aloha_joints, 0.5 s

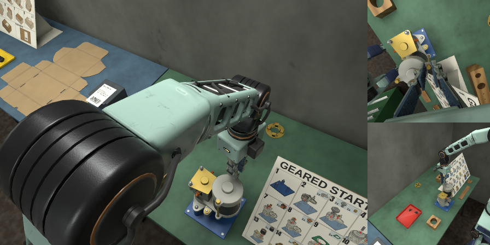R joints 15 20 13 109 -6 52 -79, 477 -27 1074, -1 0 -100, 98 -18 -1, 16. Torso joints 442. Base. Camera 163 -159 1719, 45 42 -79, 58 -81 -10
[0.259, 0.354, 0.235, 1.895, -0.097, 0.911, -1.373, 0.12, 0.442, 0.000, 0.000, 0.000]

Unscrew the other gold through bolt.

[0.073, 0.345, 0.010, 1.897, 0.000, 0.906, -0.262, 0.12, 0.442, 0.000, 0.000, 0.000]
